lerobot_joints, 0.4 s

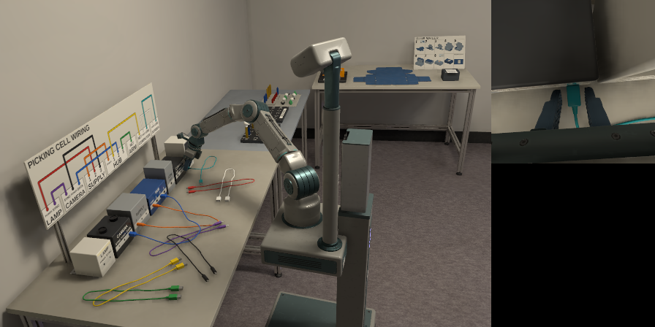R joints 44 53 31 72 -18 38 -22, 721 -280 49, 43 3 -90, 9 -100 1, 30. Torso joints 483. Base. Camera -281 1405 980, 34 -83 -44, -94 -34 -8
{"j1.pos": 44.1, "j2.pos": 53.4, "j3.pos": 31.3, "j4.pos": 71.8, "j5.pos": -18.0, "j6.pos": 37.5, "j7.pos": -22.0, "grip.pos": 27, "t1.pos": 483.2, "forward.pos": 0.0, "left.pos": 0.0, "turn_left.pos": 0.0}

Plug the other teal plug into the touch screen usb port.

{"j1.pos": 50.7, "j2.pos": 46.7, "j3.pos": 35.9, "j4.pos": 78.7, "j5.pos": -16.6, "j6.pos": 39.4, "j7.pos": -26.0, "grip.pos": 27, "t1.pos": 482.8, "forward.pos": -0.1, "left.pos": 0.0, "turn_left.pos": 0.0}
